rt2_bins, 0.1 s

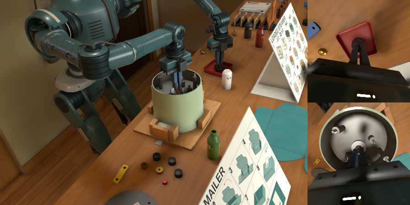R 445 -33 155, 0 1 -100, 41 91 0, 7. L 464 377 42, -1 0 -100, 69 72 0, 7. Base. Camera 883 -836 761, -45 66 -60, 86 50 -10

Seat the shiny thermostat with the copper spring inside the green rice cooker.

0 128 128 128 128 128 128 175 128 128 128 128 128 128 168 128 128 128
